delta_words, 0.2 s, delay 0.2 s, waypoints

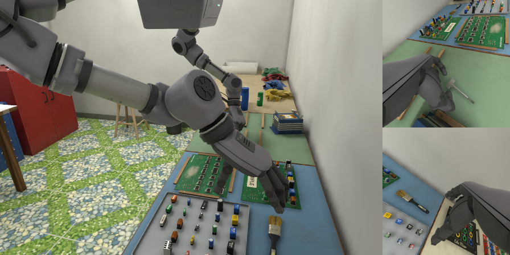R 105 316 402, 0 100 0, 96 0 -27, 96, tips 15 -12 123, 26 105 124, 5 106 125, -16 106 122, -40 102 103. L 165 511 1089, -38 93 -3, -49 -17 85, 26, tips 15 -18 108, 23 -75 110, 5 -43 74, -11 -40 66, -27 -37 59. Base. Camera 1316, -1 40 92, 100 2 0

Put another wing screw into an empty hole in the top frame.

R up 1 near 1 tipaway 0t500500500 L left 2 up 2 near 4 tipnear 5 cw 28 tipleft 7 close 1t500500500i500500500m500500499r500500500l500500500 B500500500
